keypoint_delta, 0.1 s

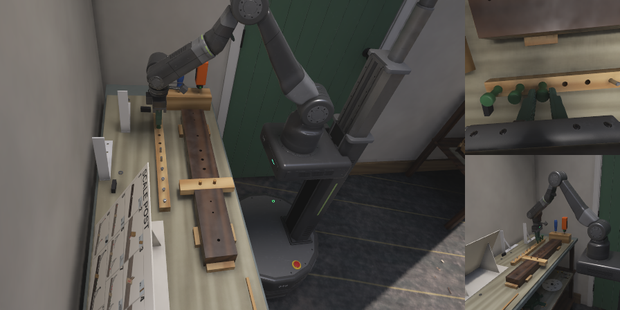R -149 793 966, 0 100 0, 21 0 -98, 20. Base. Camera 871, 12 69 71, 99 -17 0

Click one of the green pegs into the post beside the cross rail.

R501496500503500480494500520 B500500500
